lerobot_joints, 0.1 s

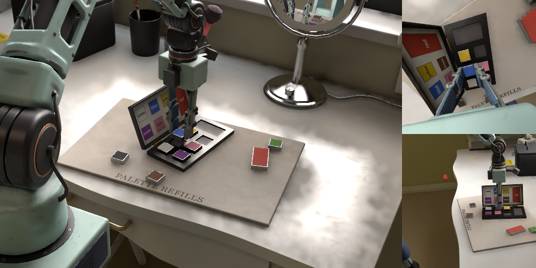R joints -11 51 -15 85 16 46 2, 596 2 60, 0 -1 -100, -21 -98 1, 30. Torso joints 438. Base. Camera -464 -467 812, 77 31 -55, 39 -92 5
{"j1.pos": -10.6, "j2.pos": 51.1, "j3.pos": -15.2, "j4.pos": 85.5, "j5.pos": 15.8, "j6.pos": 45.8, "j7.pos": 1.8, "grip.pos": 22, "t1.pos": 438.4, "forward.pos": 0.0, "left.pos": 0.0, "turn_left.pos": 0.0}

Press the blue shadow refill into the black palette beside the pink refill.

{"j1.pos": -10.6, "j2.pos": 51.0, "j3.pos": -15.2, "j4.pos": 85.5, "j5.pos": 15.8, "j6.pos": 45.8, "j7.pos": 1.9, "grip.pos": 15, "t1.pos": 438.4, "forward.pos": 0.0, "left.pos": 0.0, "turn_left.pos": 0.0}
